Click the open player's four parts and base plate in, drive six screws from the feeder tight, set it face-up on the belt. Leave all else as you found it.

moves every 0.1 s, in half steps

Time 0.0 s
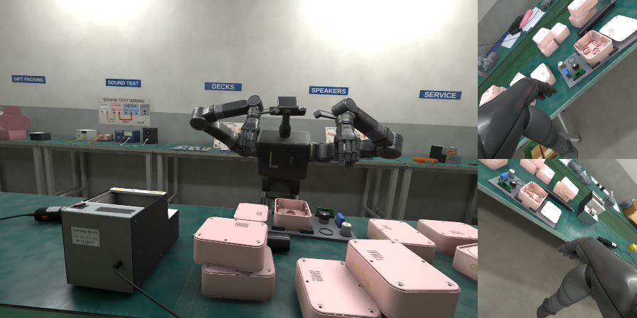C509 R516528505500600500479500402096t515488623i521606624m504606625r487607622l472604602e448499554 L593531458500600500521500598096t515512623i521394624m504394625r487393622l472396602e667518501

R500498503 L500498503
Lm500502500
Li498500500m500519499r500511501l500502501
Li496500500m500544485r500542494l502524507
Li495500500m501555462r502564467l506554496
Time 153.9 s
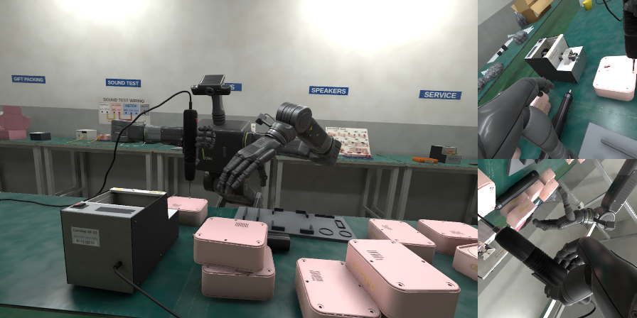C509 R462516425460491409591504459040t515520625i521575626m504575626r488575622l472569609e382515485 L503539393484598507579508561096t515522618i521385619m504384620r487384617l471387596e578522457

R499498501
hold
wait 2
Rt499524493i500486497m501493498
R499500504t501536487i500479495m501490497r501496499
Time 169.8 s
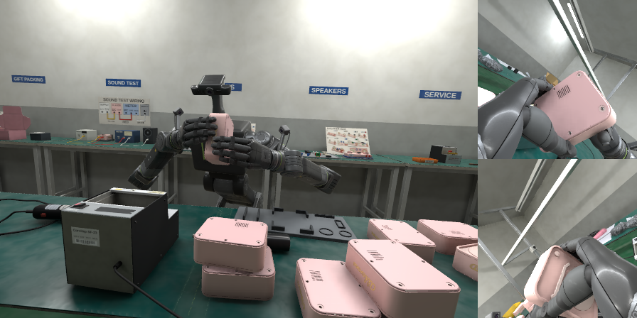C509 R484505411598496482482466408096t515486622i522609623m504601626r488601621l472602604e399563488 L488516406401500516515534593096t514509623i520394623m504398625r487398622l472400605e588553474

Rt501542504i499479505m500491500r500495501l499499501
Rr500494501l499500500
Rt500537503m500490500l500499501
Rt500535503m500489501r501492501l500497502
hold
Lt500483503i500509503m500506501r500504501
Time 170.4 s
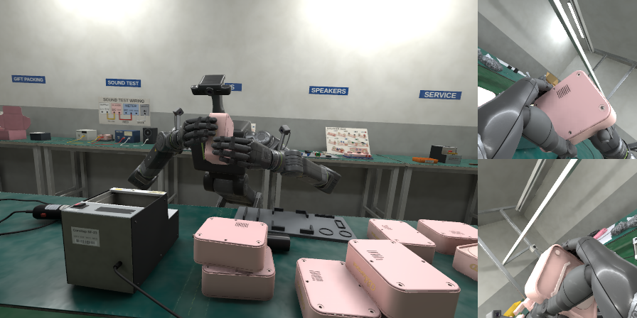C509 R484505411598497482482466408096t516490623i521607623m504602625r488602621l472603603e399563488 L488516406401500516515534593096t515510623i520393623m504398625r487398622l472400605e588553474

Lt499500500i500500501m500500501r500499500
Lt500501500i500499500m500499500l500499500
Rt498536503i499482505m501489501 Lt500501500i500501499m500498499r500498500l500498499
Li500500499m500498499r500497500l500498499
Lt500498501i501497498m500497500r500497500l500497498
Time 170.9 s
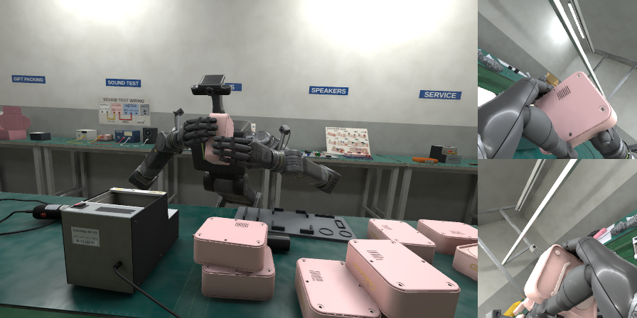C509 R484505411598497482482466408096t516489623i521609623m504602626r488602621l472602603e399564488 L488516406401500516515534593096t514516622i519389622m504396625r487395622l472399604e588552474

Lt501504498i501490493m500492497r500491496l500494496
Lt501506496i502489490m500491496r500491495l500494496
Rt497536503 Lt502505495l500493495
Lt501504496i501498498
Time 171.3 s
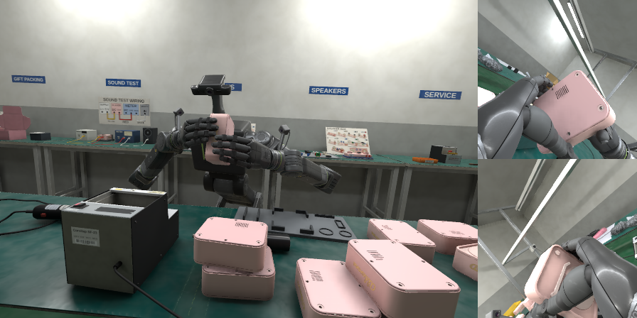C509 R485505411598497482482467407096t516490623i521609623m504602626r487602621l472602603e399563488 L487516406401500516515534593096t515523618i521379614m504387622r487386617l473396602e588552474

Li500503503
Lt501499500i500506505l499496497
Lt499497502i500506504l499496497
Rt496536503i501480506l501497502 Lt500497502i500504503
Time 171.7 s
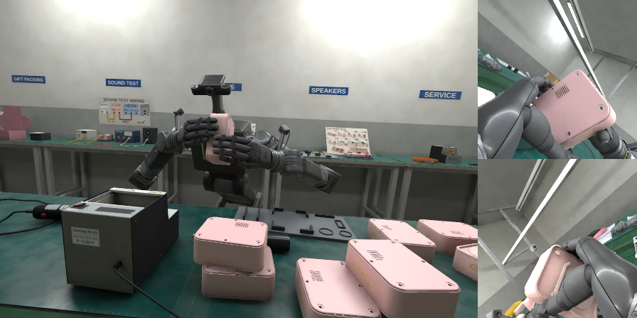C509 R485505411598497482482467407096t516490623i521609623m504602626r487602621l472602603e399563488 L487516406401500517516534593096t516522617i521384617m504386621r487385617l473394601e588552474

Lt500498501l499496497
Lt500499500l499496497
Ri500481505l500498501 L513498501
Rt499537503l499500500 L541498496l499496497
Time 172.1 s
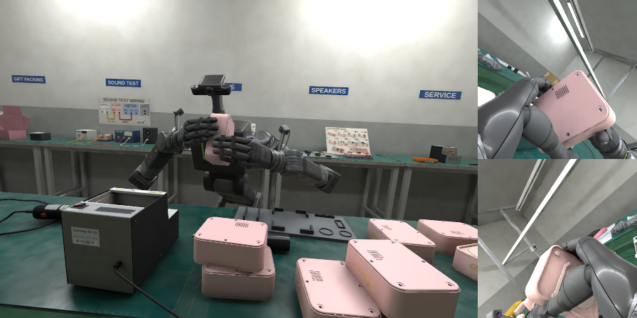C509 R485505411598497482482467407096t514489623i522609623m504601626r487602621l472603603e399563488 L487516406401500517516534593096t515520618i521386619m504386621r487385617l473394601e588553475

L566498492l499496497e507524525
L575496491e503530524
R482496505 L575496497498502493500l499496497e507518522
R451498510t500536503i499483504r501491502l500498501 L580494507495504482500l499496497e524486524
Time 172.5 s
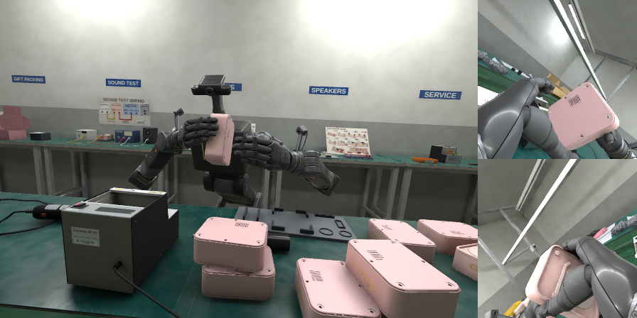C509 R484505411598497482482467407096t513490623i522608623m504602626r487602621l472604602e399563488 L502517404401502517516534593096t515520618i521386619m504386621r487385617l473393600e590556480

R424500513503502508500 L576490520490508472500l499496497e534460525
R416502511510506522500 L557490529488510468500l499496497
R418502505513508533500t501535503i499485504r501492502l500499500 L545488534488510465500l499496497
R425504500515508537500 L539490535488508462500
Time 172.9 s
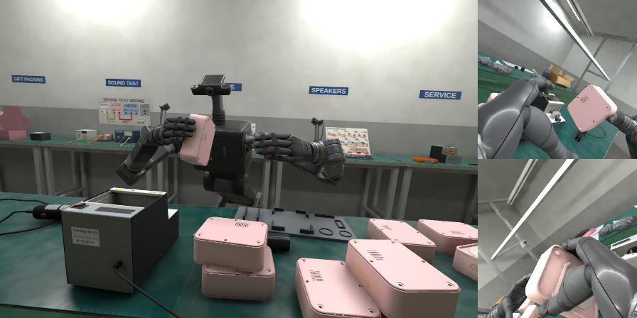C509 R470506412598507480483469407096t513490623i521607623m504602626r487602622l472603603e383557492 L514516408404520521527536589096t515520618i521386619m504386621r487385617l473391599e597547485

R432504498515508537500 L539490535487508464500
R435504498516508536500 L536492535487510464500l500499499
R435506498516510536500e455434511 L536490535487510464500
R435504498515510537500 L536488535488510462500
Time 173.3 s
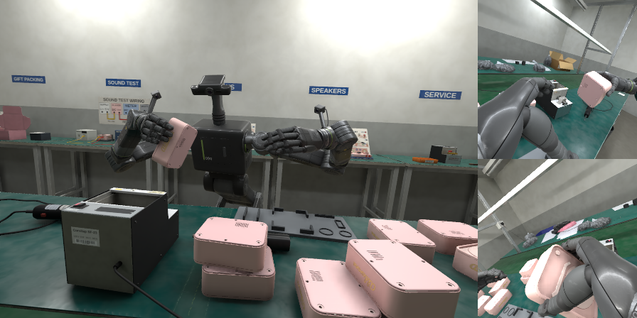C509 R454509411590537476484477404096t514491623i521608623m504602626r487603622l472603602e371544494 L524516415416549523543535583096t515520618i521386619m504386621r487385617l473390599e602536488

R436504500515508537500 L535490536488510462500l499497498
R435504498515508537500 L536490538487510464500
R436504497516508536500 L536492538488508465500l499498498
R436504497516510536500 L536494538488508465500
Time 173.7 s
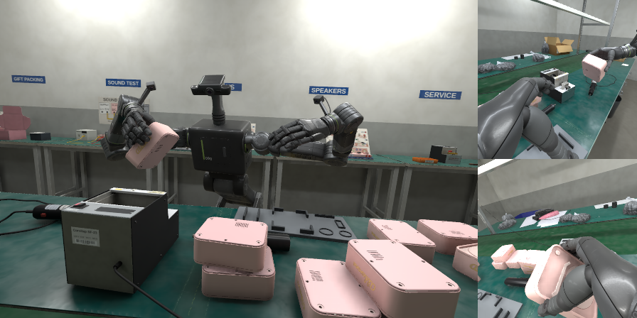C509 R443512411578558476483482403096t514491623i521608623m504602626r487603622l472603602e366532496 L531515421430568523555530578096t515520618i521386619m504386621r487385617l472388597e604528491

R438506498515510537500t501534503m500488500r500493501 L533494538487508464500
R436506497515510537500 L533494538487510464500
R438506498515508537500 L529492534491508468500
R438506498515508537500 L523494528493506475500
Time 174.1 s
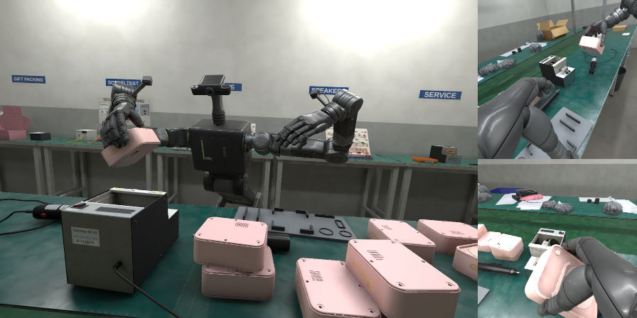C509 R429514410559578480480489403096t515491623i521608623m503602626r487602622l472603602e365522497 L539515427450584520566522572096t515520618i521386619m504386621r487385617l472389597e604524492

R439506497515508537500 L512496519495504485500
R439506494515510537500 L505498510
R439508494515510537500e512456495 L502498504
R439508497515510537500e512458495
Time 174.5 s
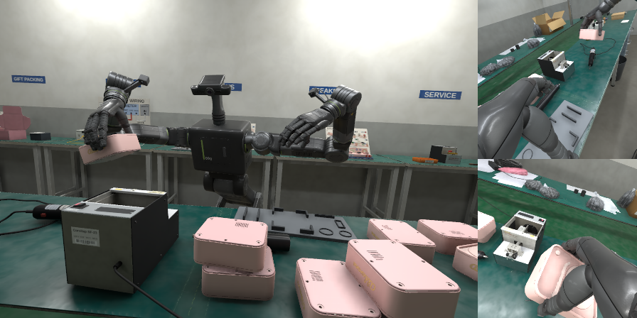C509 R414518408532594487476495403096t515491623i521608623m503602626r487602622l472603602e367514496 L542515430459589518569517570096t515520618i521386619m504386621r487385617l472389597e605523493

R440506498516508536500e515464495
R440508498516508536500i501485505r501492501l499499501
R447506496512508532500 L499496504499500499500
R457506497510506525500
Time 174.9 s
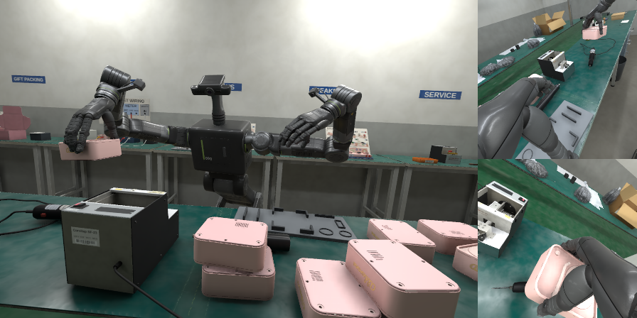C509 R401520408508600497471499404096t515490623i521611622m503602626r487602622l471603603e370508495 L542514430459589518569517570096t515520618i521386619m504386621r487385617l472389597e605523493

R472502499507504517500
hold
Rt498534503r501493501l500498501
hold
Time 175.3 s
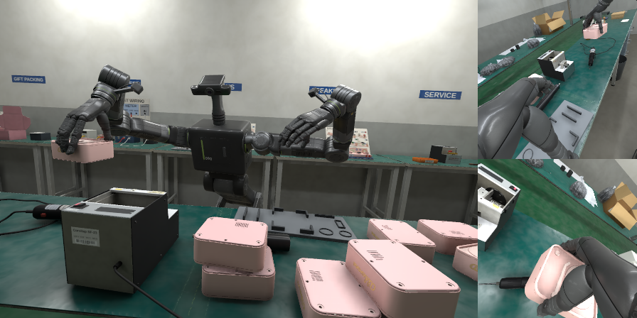C509 R398521407501600500469500405096t515490623i522611622m504602626r488602622l471603603e371506494 L542514430459589518569517570096t515520618i521386619m504386621r487385617l472389597e605523493

hold
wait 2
B502500501
B509501503
B520502505
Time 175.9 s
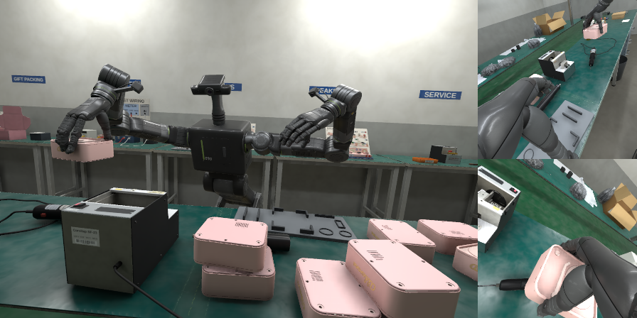C509 R398520406501600499470500405096t515490623i522611622m504602626r488602622l471603603e371507493 L542514429459589517569518570096t515520618i521386619m504386621r487385617l472389597e605523492

Ri499482505l501499500 B531502508
L497502495 B541503511
B549504514
B555505515
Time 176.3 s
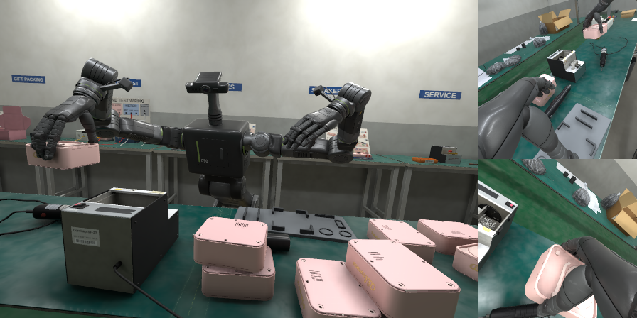C509 R399521385501600500473500404096t515490623i521608623m504602626r488602622l472603603e370507474 L542515413458589516566517573096t515520618i521386619m504386621r487385617l472389597e603523480

B558505516
Rt497533503i500485505 B560505517
B562505517
B560505517
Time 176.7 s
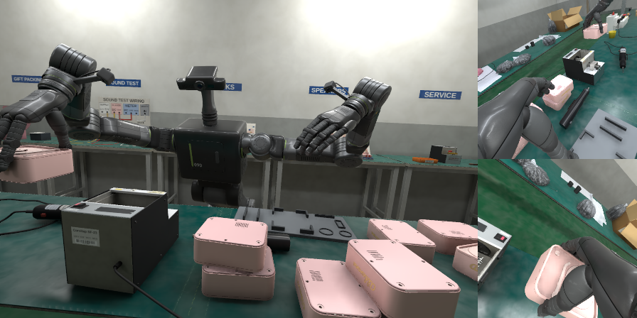C509 R402521360501600500477500403096t515490623i521611622m504602626r488602622l472603602e369507444 L544514394458589515563517576096t515520618i521386619m504386621r487385617l472389597e602523462

B556505515
B550505514
B543504512
B535503510
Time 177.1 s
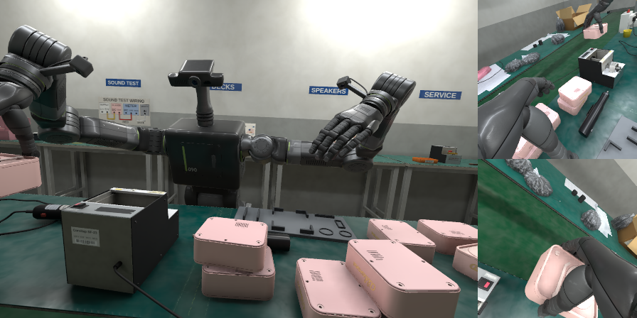C509 R407521333501600500482500402096t514490623i521611622m504602626r488602622l472603602e369506419 L547515374457589513560517578096t515520618i521386619m504386621r487385617l472389597e601523446

B524502507
Rt499533503i500483505l500498502 B514501504
hold
hold
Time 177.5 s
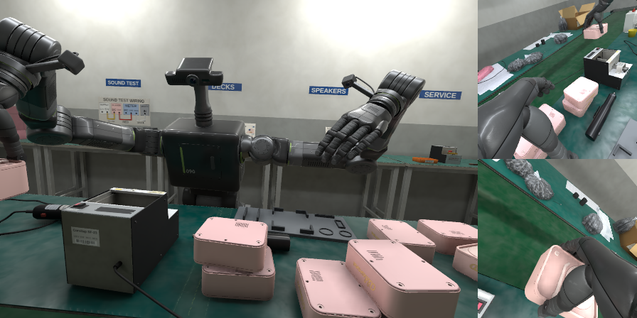C509 R408521328501600500482500402096t514489623i522611622m504601626r488602622l472602603e369506410 L547514370457589512559517579096t515520618i521386619m504386621r487385617l472389597e601523440

Ri499483505l500495502
Rl500493503
hold
Rt499534503r500494501l501500500
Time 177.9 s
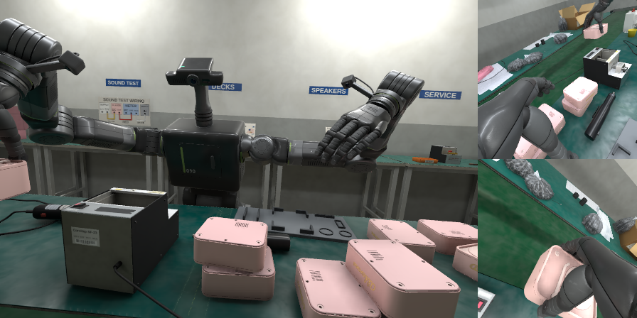C509 R408521328501600500482500402096t515489623i521611622m504601626r488601622l471601604e369507410 L547515370457589512559517579096t515520618i521386619m504386621r487385617l472389597e601523441

hold
hold
R496522483 L499498504
R494548462l499498501
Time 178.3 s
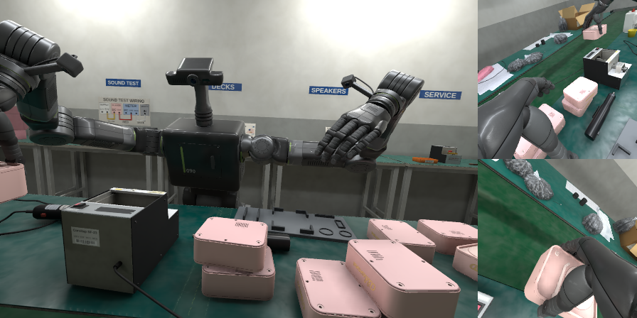C509 R407524326501600500482500402096t515489623i521611622m504601626r488601622l472602603e370507410 L547514370457589512559518579096t515520618i521386619m504386621r487385617l472389597e601523441

R493572445
R492578437
R491586435499498501500
R492586440
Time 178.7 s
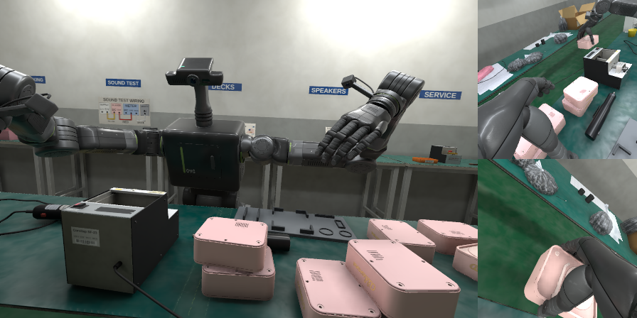C509 R406541313500600500483500401096t515489623i521611622m503601626r487601622l471601604e375515405 L547515370457589512559517579096t515520618i521386619m504386621r487385617l472389597e601523441

R495586458
R496586475e514538491
R497580492e500536497
R496568499
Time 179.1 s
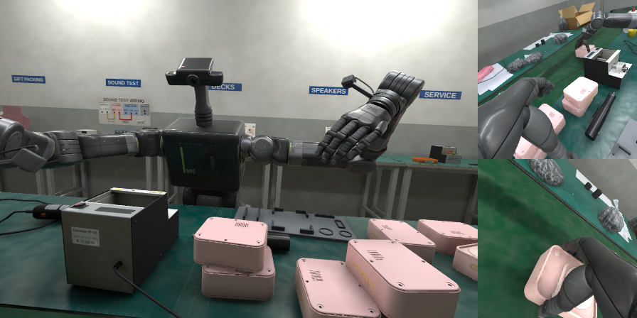C509 R405558307500600500483500401096t515489623i521611622m503601626r487601622l471601604e378523404 L547515370457589512559517579096t515520618i521386619m504386621r487385617l472389597e601523441

R499548504l501499500
R500530503
R500514503
R499508501
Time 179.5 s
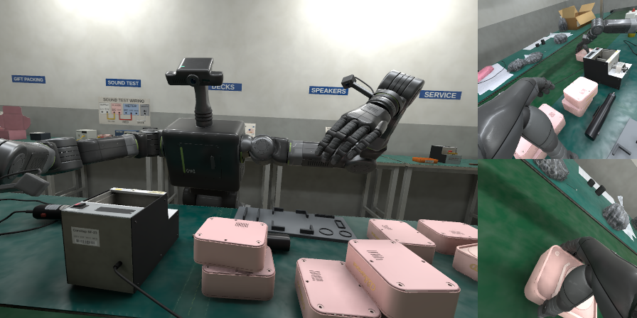C509 R405564308500600500483500401096t515489623i521611622m503601626r487601622l472602603e377527404 L547515370457589512559517579096t515520618i521386619m504386621r487385617l472389597e601523441

R499504501l499500500
R499504501
hold
hold
R500502503
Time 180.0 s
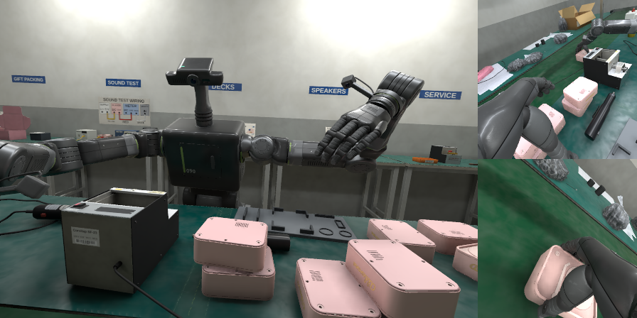C509 R405565307500600499483499401096t515489623i521611622m503601626r487601622l471602603e377528404 L547515370457589512559517579096t515520618i521386619m504386621r487385617l472389597e601523441

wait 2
R500500503t499517503i500492503m500495500r500497501
R500498503t500501500i500501500m500500501r501500500
Rt500499500m500501500r500501500l500501499
Rt500498500i500502499m500501500r500501500l500502499
Rt500498500i500502499m500502500r500502500l500503498
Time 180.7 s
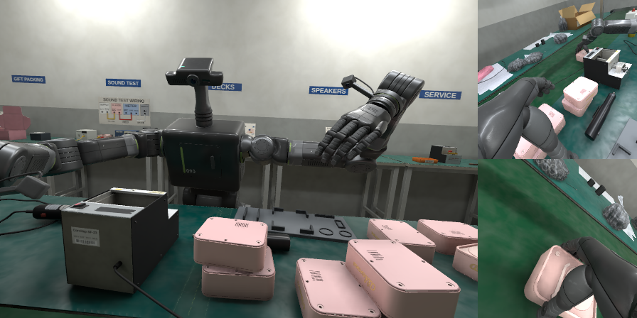C509 R405565307500600499483499401096t515485622i520612621m503603626r487603622l471604602e377528404 L547515370457589512559517579096t515520618i521386619m504386621r487385617l472389597e601523441

R497496503i500503498m500503500r500503500l500504498
R499494501t500495497i501507494m500508496r500509497l500510493
R499486501t500494496i501509492m501509496r500509496l500510493
R499462501t500495496i501505495m501507496
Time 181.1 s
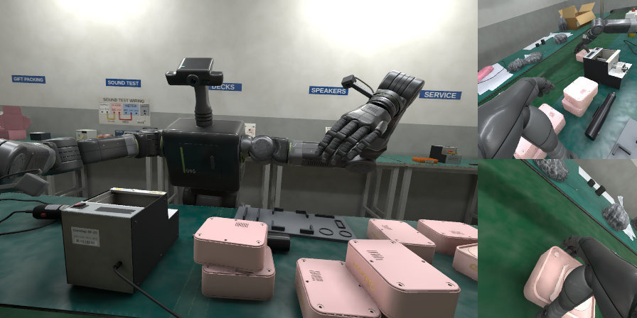C509 R405564307500600500483500401096t515481620i521617617m503610623r487611620l471612596e378527404 L547515370457589512559517579096t515520618i521386619m504386621r487385617l472389597e601523441

R499436504t500499499i500499501r500503498l500501499
R502412510t502501500i500494504l501498502
R505402518t502502501i500493504l501497503
R512404538t500501501e491450508
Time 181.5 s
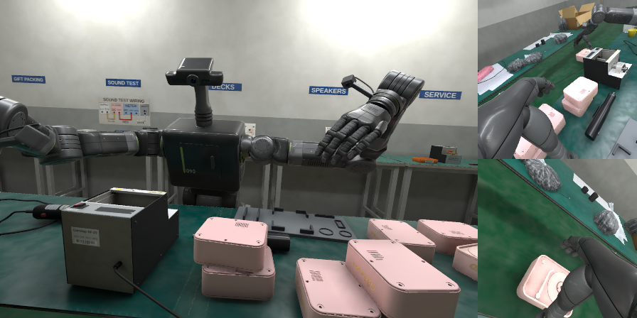C509 R406546309500600499483500401096t516480619i521614619m504613621r487613618l472612597e378520404 L547515370457589512559517579096t515520618i521386619m504386621r487385617l472389597e601523441

R521418561
R526432576
R529442579i500500501
R525456568
